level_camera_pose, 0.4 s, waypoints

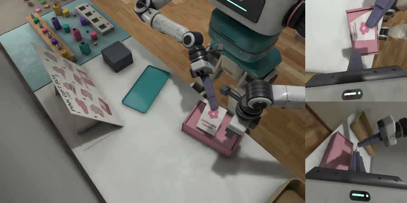R 192 743 464, 28 48 -83, -39 -74 -55, 0. L 235 772 360, -6 100 4, 58 0 82, 0. Base. Camera 910, -4 84 55, 100 5 0
R548686366528548417461426445000 L559693340494600504558500582000 B500500500

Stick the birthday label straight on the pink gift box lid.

R549693369528548417461426445004 L554694344494600504558500582000
